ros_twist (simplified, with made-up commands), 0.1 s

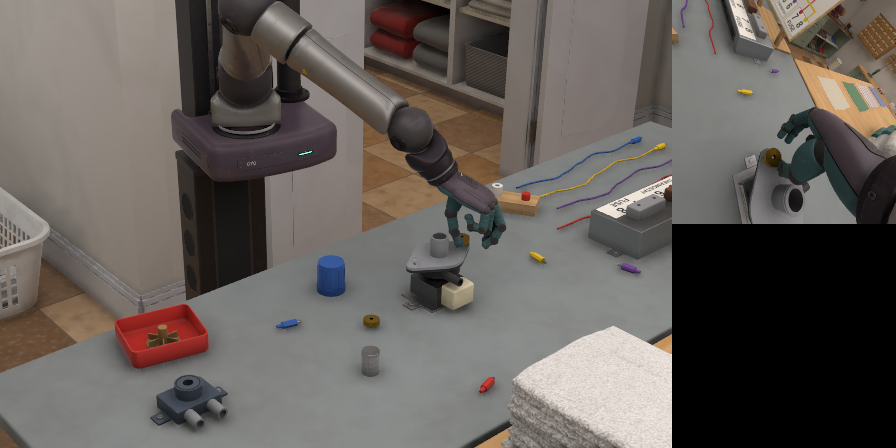R 607 194 100, 0 0 -100, 54 84 0, 32, tips 5 26 123, 24 73 125, 6 72 125, -10 40 66, -22 39 60. Base. Camera 2047 -818 1014, -79 41 -45, 46 89 0

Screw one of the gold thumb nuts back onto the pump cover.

twist: {linear: {x: -0.039, y: -0.043, z: 0.004}, angular: {x: 0.00, y: 0.00, z: 0.00}}
gripper: {position: 0.042}
thumb: {thumb_x: 0.019, thumb_y: -0.015, thumb_z: 0.000}
index: {index_x: 0.000, index_y: 0.000, index_z: 0.000}
middle: {middle_x: 0.000, middle_y: 0.000, middle_z: 0.000}
ring: {ring_x: 0.000, ring_y: 0.000, ring_z: 0.000}
little: {little_x: 0.000, little_y: 0.000, little_z: 0.000}
cmd_vel: {linear: {x: 0.000, y: 0.000}, angular: {z: 0.00}}
